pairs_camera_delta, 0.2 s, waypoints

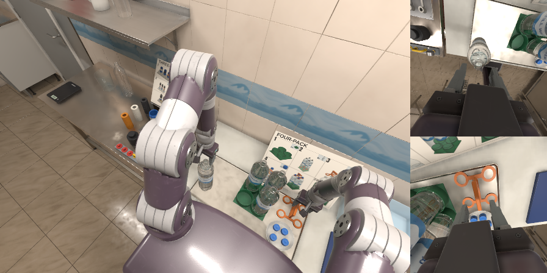R 463 342 910, 0 59 81, 82 46 -33, 50. L 2 95 830, 0 58 81, 83 45 -32, 55. Base. Camera 1058, 0 -59 -81

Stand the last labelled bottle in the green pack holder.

R: position x=+0 y=+0 z=+0 | L: position x=+2 y=+13 z=+19 rotation rx=+0.1 ry=+0.1 rz=-0.1 | base forward=+0 left=+0 turn_left=+0.0
